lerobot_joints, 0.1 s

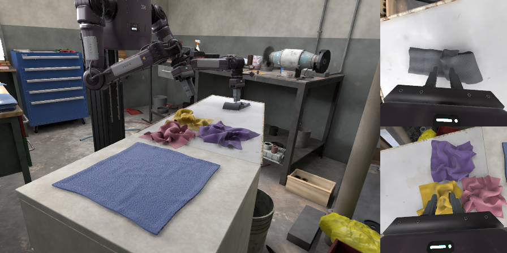R joints 4 9 -23 119 -36 -93 61, 473 -81 945, 48 0 -88, 0 -100 0, 33. L joints 30 7 31 65 -68 -92 27, 569 354 846, 12 -8 -99, -20 -98 6, 28. Torso joints 786. Base. Camera 910 -1006 1160, -40 85 -34, 90 44 4
{"right_j1.pos": 3.7, "right_j2.pos": 9.1, "right_j3.pos": -22.7, "right_j4.pos": 119.0, "right_j5.pos": -36.4, "right_j6.pos": -92.9, "right_j7.pos": 60.6, "right_grip.pos": 30, "left_j1.pos": 30.3, "left_j2.pos": 7.1, "left_j3.pos": 30.7, "left_j4.pos": 64.9, "left_j5.pos": -68.3, "left_j6.pos": -91.9, "left_j7.pos": 26.6, "left_grip.pos": 26, "t1.pos": 785.6, "forward.pos": 0.0, "left.pos": 0.0, "turn_left.pos": 0.0}

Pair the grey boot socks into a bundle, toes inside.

{"right_j1.pos": 3.7, "right_j2.pos": 9.1, "right_j3.pos": -22.7, "right_j4.pos": 119.0, "right_j5.pos": -36.4, "right_j6.pos": -92.9, "right_j7.pos": 60.6, "right_grip.pos": 30, "left_j1.pos": 30.4, "left_j2.pos": 5.4, "left_j3.pos": 33.0, "left_j4.pos": 68.5, "left_j5.pos": -70.2, "left_j6.pos": -94.5, "left_j7.pos": 26.6, "left_grip.pos": 26, "t1.pos": 785.6, "forward.pos": 0.0, "left.pos": -0.1, "turn_left.pos": 0.0}
